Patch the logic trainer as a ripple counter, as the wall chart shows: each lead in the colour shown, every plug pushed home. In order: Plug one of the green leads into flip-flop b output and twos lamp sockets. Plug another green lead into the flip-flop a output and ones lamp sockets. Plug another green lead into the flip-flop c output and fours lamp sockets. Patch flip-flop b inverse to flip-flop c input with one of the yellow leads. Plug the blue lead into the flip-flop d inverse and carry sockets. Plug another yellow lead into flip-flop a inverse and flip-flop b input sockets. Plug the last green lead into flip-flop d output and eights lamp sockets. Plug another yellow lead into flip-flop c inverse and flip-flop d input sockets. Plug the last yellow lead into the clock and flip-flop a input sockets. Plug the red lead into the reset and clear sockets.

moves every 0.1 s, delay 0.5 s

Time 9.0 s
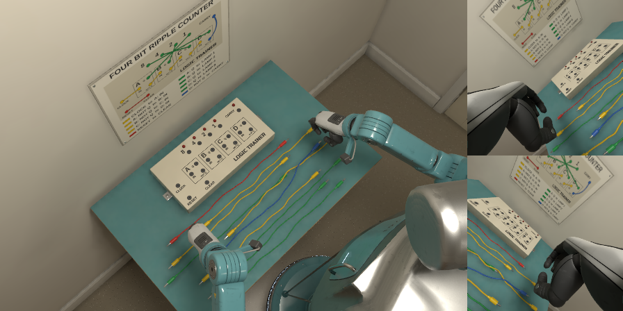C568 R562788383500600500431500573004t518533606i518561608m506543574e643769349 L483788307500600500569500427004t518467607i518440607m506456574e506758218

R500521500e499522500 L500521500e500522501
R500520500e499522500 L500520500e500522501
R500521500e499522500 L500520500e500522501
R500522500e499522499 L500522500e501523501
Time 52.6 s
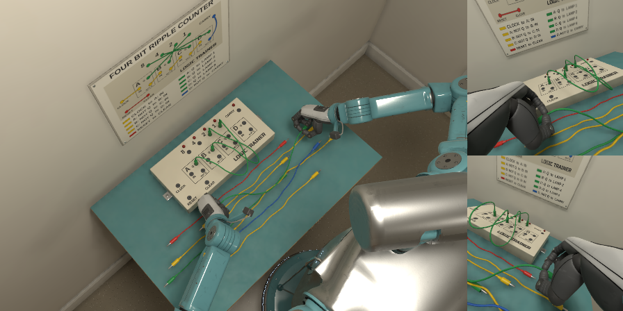C568 R550819403471592473429499571000t518538606i520553607m506544563e654759400 L490819344531590532576497435000t518461606i519447607m507456563e474775241

R460496524491501510500 L491496550510496489500
R460496524491501509500 L491496550510497489500t501497499i501503499m500500501
R460496524491501509500 L491497549509497490500m500500502
R462497523492500509500 L491500547509497490500m500500503
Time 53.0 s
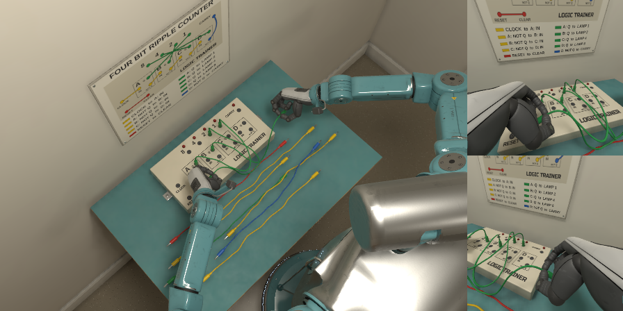C568 R531813414458581459430500571000t518538606i520553607m506544563e639761405 L485813369544576547578493438000t518461606i519447607m507456563e475777258

R470503519493500507500 L492509537508497492500
R478508515495501505500 L493519526506497494500t500496498i500505497
R488509510498501503500 L494521514503498497500
R495508506499501502500 L495517507501499499500
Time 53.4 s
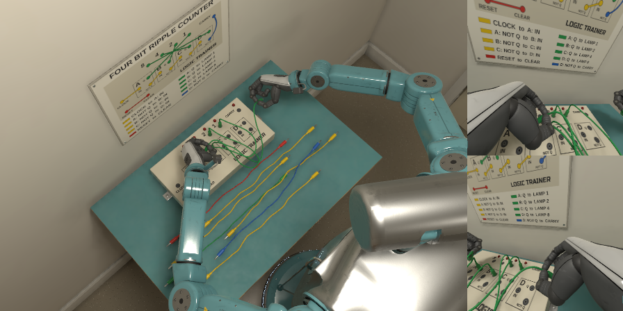C568 R512810424447567448430500572000t518538606i520553607m506544563e621766404 L481810391553561559579488440000t518462606i519447608m507456564e479778275

R498505503 L497510502t500494497i501506496m500500498
hold
R500500500 L500501500
Lt501494497m500499498
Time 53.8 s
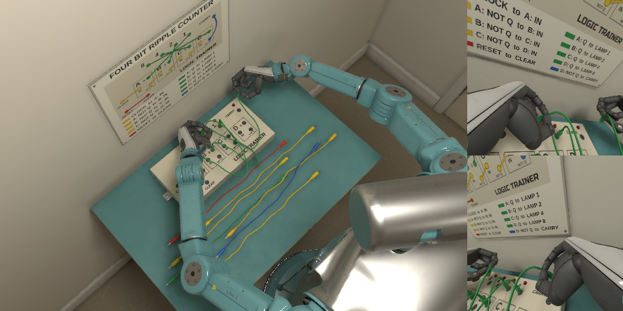C568 R502811430442559443430501572000t518538606i520553607m506544563e606771400 L478814403557550566580486442000t518462606i519447608m507456566e484777286

hold
hold
hold
hold
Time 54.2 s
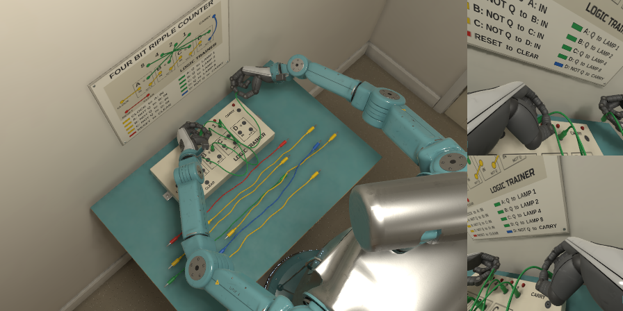C568 R501813431441557443431500572000t518538606i520553607m506544563e602772398 L477818404556549566580486442000t517461606i519447608m507456564e487778289

hold
hold
L502509502504500497500
L504518503508500494500
